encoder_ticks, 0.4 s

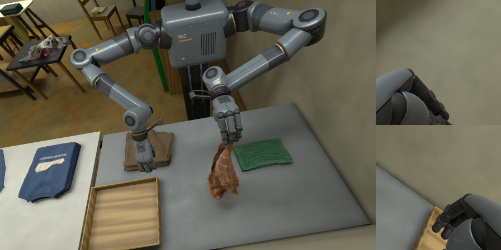R joints 35 87 -58 123 40 -51 70, 549 -299 298, -2 1 -100, 100 -7 -2, 39, tips 17 19 124, 26 75 125, 6 75 125, -15 75 121. L joints 94 50 -98 116 2 -82 114, 637 -11 542, 77 0 -64, -64 0 -77, 0, tips 15 -42 124, 24 -51 125, 6 -52 125, -13 -48 121. Torso joints 851. Base. Camera 873 -119 999, -57 0 -82, 16 98 -10
2452,3035,1384,3452,2507,1467,2850,39,17,19,124,26,75,125,6,75,125,-15,75,121,3121,2612,928,3368,2076,1112,3345,0,15,-42,124,24,-51,125,6,-52,125,-13,-48,121,851,0,0,2048

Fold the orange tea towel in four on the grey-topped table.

2430,3037,1397,3445,2518,1514,2885,44,17,16,124,27,77,125,6,78,125,-15,77,121,3123,2671,919,3389,2053,1232,3335,0,22,-78,104,22,-29,114,6,-40,118,-12,-47,121,853,0,0,2048
